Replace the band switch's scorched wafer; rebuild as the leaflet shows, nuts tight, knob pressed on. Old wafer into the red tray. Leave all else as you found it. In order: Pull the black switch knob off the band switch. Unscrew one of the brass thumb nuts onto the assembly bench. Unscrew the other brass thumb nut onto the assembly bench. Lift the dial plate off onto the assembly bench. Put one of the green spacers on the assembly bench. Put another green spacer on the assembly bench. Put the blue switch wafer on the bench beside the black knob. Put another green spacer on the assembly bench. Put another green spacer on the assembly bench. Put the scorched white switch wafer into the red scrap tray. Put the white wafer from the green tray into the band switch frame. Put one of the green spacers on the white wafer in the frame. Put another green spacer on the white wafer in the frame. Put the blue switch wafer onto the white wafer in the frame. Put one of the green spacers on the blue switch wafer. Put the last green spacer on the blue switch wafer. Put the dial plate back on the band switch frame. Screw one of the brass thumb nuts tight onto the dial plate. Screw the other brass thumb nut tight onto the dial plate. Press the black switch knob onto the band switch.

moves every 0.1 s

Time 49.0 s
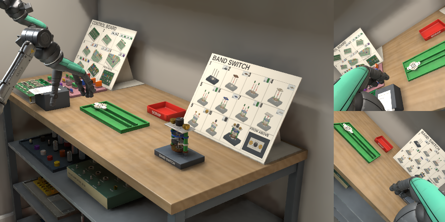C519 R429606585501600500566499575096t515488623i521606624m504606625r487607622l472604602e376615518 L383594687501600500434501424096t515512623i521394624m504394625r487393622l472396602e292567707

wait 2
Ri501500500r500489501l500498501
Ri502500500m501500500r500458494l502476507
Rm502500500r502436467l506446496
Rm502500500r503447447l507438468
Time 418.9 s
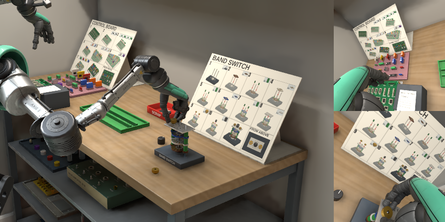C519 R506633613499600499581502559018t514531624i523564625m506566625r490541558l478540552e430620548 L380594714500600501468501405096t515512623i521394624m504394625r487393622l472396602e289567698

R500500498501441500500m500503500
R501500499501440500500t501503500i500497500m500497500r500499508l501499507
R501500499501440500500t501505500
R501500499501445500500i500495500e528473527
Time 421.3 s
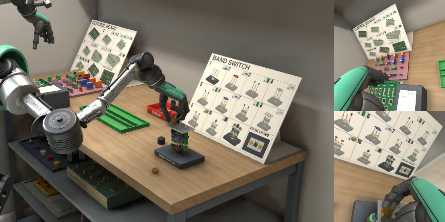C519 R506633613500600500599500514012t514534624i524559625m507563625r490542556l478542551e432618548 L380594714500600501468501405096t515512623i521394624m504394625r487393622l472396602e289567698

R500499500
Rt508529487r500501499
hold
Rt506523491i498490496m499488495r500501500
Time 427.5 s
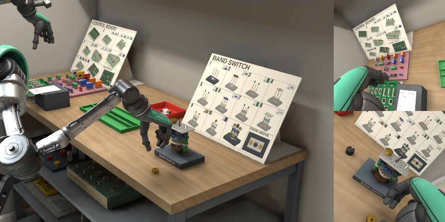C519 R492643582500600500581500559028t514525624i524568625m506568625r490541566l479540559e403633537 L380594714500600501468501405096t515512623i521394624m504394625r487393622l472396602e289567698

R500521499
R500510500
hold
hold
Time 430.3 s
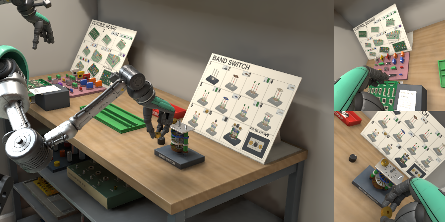C519 R494631583500600500572500569013t515533624i524561625m506562625r490542556l478541551e413626537 L380594714500600501468501405096t515512623i521394624m504394625r487393622l472396602e289568698

R533478525500476500500t501514496m500493498
R539491531500473500500t501516495i498492497m500492497r500501500
R540498531500475500500
R533502526500480499500i498491497m500491496
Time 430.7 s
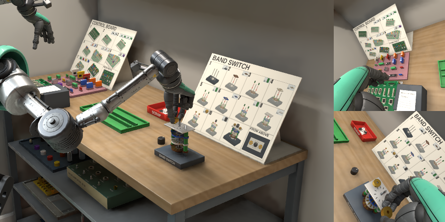C519 R509625594499600500543501590012t515533624i524560625m506562625r490543556l478541551e432616548 L380594714500600501468501405096t515512623i521394624m504394625r487393622l472396602e289568698

R524504519500485499500
R514508510500492499500
R506511504
R502508501t501514496i499493498m500493497
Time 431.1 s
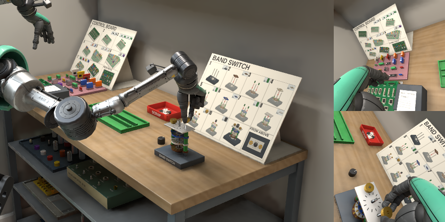C519 R516628600500600500530501595012t515533624i524560625m506561625r490543556l478541551e439611554 L380594714500600501468501405096t515512623i521394624m504394625r487393622l472396602e289568698

R500503500t501511497i499494499m500494498
hold
hold
Rt501509497i499495498m500495498
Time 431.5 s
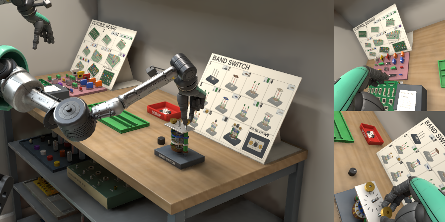C519 R516629600500600500530500595013t515533624i524560626m506562625r490543556l478541551e438612554 L380594714500600501468501405096t515512623i521394624m504394625r487393622l472396602e289568698

R499502499t501507498i499496498
R499503499t501506498m501496498
R499503499t501507498
R500501500t501511497i499495498m500495498
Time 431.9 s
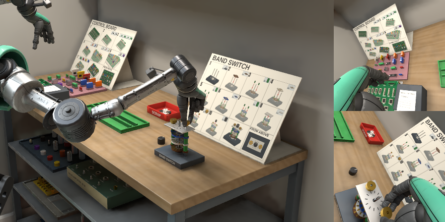C519 R516630600500600500530500595014t515532624i524560625m506561625r490543556l478541551e438612553 L380594714500600501468501405096t515512623i521394624m504394625r487393622l472396602e289568698

R500501500t501513496
R500499500
hold
Ri498494499m500494498
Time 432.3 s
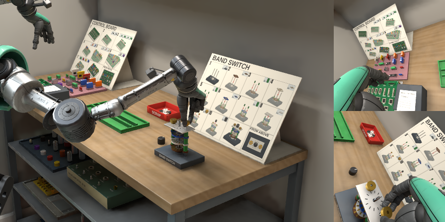C519 R516630600500600500530500595013t515533624i524560625m506562625r490543556l478541551e438612553 L380594714500600501468501405096t515512623i521394624m504394625r487393622l472396602e289568698

hold
hold
hold
R500500500t501511497
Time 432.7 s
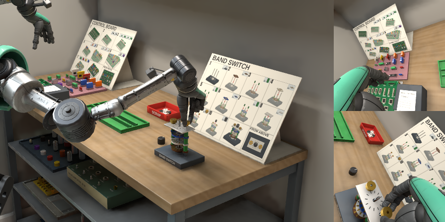C519 R516630600500600500530500595013t515533624i523561626m506562625r490543556l478541551e438612553 L380594714500600501468501405096t515512623i521394624m504394625r487393622l472396602e289568698

R500500500501499500500
R500501500t500510498
hold
R500501500
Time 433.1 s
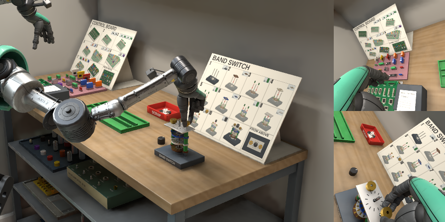C519 R516630600500600501530500596013t515532624i523560626m506561625r490543556l478541551e438613553 L380594714500600501468501405096t515512623i521394624m504394625r487393622l472396602e289568698

R500501500t500508497i499496498m500496498
Rt500506498i500497499m500498499
R499501500t500504498i500498499r500499501l501500501
Rt501506498i500497499m500497499r500499502l501500502
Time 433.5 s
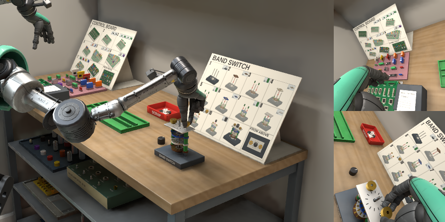C519 R516631600500600501530500596014t514532624i524560625m506562625r490543556l478541551e438613553 L380594714500600501468501405096t515512623i521394624m504394625r487393622l472396602e289568698

R500501500t501510497i499495498m500495498
Rt501512497i499494498m500494498r500501500l500501500
R500501500t501512497r500501499l500500499
hold
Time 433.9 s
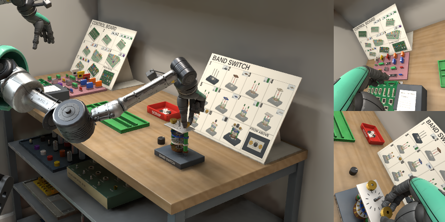C519 R516631600500600501530500596013t515533624i524560625m506562625r490543557l478542552e438613553 L380594714500600501468501405096t515512623i521394624m504394625r487393622l472396602e289568698

R499501500r500500499l500500499
hold
R500501500
hold
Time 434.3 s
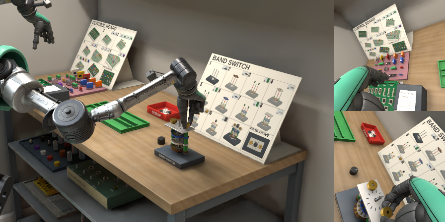C519 R516632600500600501530500596013t515533624i524560625m506562625r490543556l478542551e438613553 L380594714500600501468501405096t515512623i521394624m504394625r487393622l472396602e289568698

R500501500
Rt501510497
R500501499
Ri499495499m500495498
R500501500
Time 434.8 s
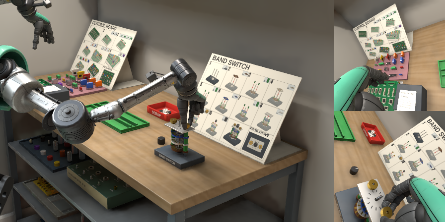C519 R516632600500600501529499596013t515533624i524560625m506561625r490543556l478542551e438613553 L380594714500600501468501405096t515512623i521394624m504394625r487393622l472396602e289568698

hold
R500500500t501509497
Rt501510497
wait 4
R500500500500504500500
